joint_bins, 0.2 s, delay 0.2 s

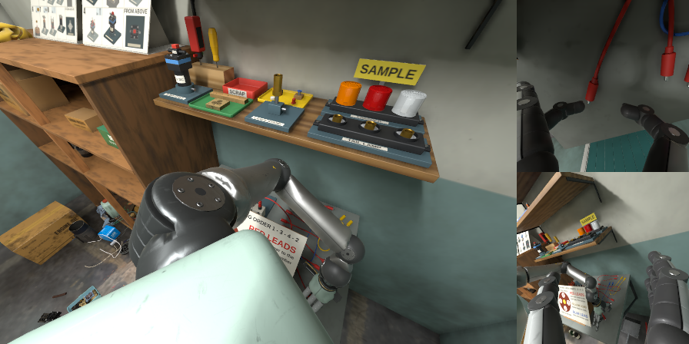R joints -16 51 52 142 -53 29 -165, 408 -223 575, 51 86 -7, 80 -50 -34, 126, tips 0 -75 145, 23 74 147, 0 74 147, -23 74 147. L joints 57 33 -98 104 -70 -32 -16, 368 132 26, -2 0 -100, 99 13 -2, 48, tips 0 33 129, 23 -100 132, 0 -32 131, -23 -103 129. Torso joints 938. Base. Head 61 43. Camera 94 71 811, 35 64 -68, 88 -48 0

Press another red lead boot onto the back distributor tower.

128 128 128 128 128 128 128 255 128 128 128 128 128 128 128 128 128 128 128 128 128 128 128 128 128 128 128 97 128 128 128 128 128 128 128 128 128 128 128 128 128 128 128 128 128 128
